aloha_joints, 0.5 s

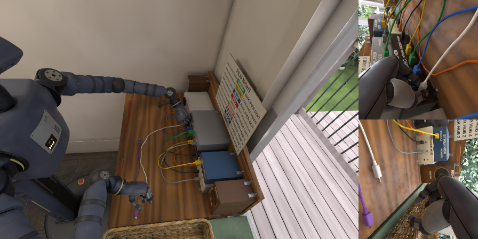R joints 70 50 -98 136 12 -94 49, 456 -207 96, 31 -55 -77, 89 46 3, 16, tips 15 25 124, 15 69 125, 6 44 74, -10 40 66, -21 39 59. L joints 54 38 -51 58 101 -50 -110, 711 267 42, 64 -1 -77, 2 100 0, 0, tips 20 -37 124, 16 -59 126, 7 -45 63, -10 -43 56, -22 -41 51. Torso joints 678. Base. Camera 502 -438 870, 14 66 -74, 99 -11 9
[0.941, 0.664, -0.896, 1.008, 1.755, -0.877, -1.928, 0.00, 0.020, -0.037, 0.124, 0.016, -0.059, 0.126, 0.007, -0.045, 0.063, -0.010, -0.043, 0.056, -0.022, -0.041, 0.051, 1.225, 0.869, -1.717, 2.372, 0.213, -1.643, 0.860, 0.17, 0.015, 0.025, 0.124, 0.015, 0.069, 0.125, 0.006, 0.044, 0.074, -0.010, 0.040, 0.066, -0.021, 0.039, 0.059, 0.678, 0.000, 0.000, 0.000]

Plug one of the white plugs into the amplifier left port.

[0.864, 0.677, -0.774, 1.118, 1.630, -0.911, -1.842, 0.04, 0.020, -0.034, 0.124, 0.016, -0.062, 0.126, 0.007, -0.045, 0.063, -0.011, -0.043, 0.056, -0.022, -0.041, 0.051, 1.225, 0.871, -1.717, 2.375, 0.212, -1.643, 0.860, 0.17, 0.015, 0.025, 0.125, 0.015, 0.068, 0.125, 0.006, 0.044, 0.074, -0.010, 0.040, 0.066, -0.021, 0.039, 0.059, 0.678, 0.000, 0.000, 0.001]
